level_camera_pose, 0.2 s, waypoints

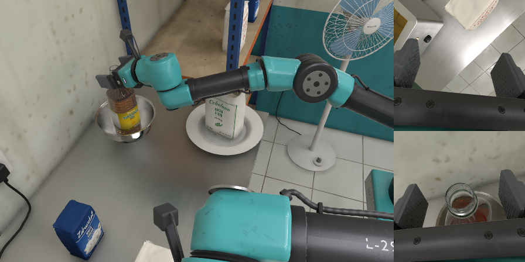R -250 556 779, -84 33 44, 47 1 88, 94. L -50 481 143, -36 87 33, 93 30 21, 94. Camera 820, -1 72 69, 100 1 0
R437639445416533544547501588094 L487620286464587533593530521094

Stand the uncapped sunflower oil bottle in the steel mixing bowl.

R438638444
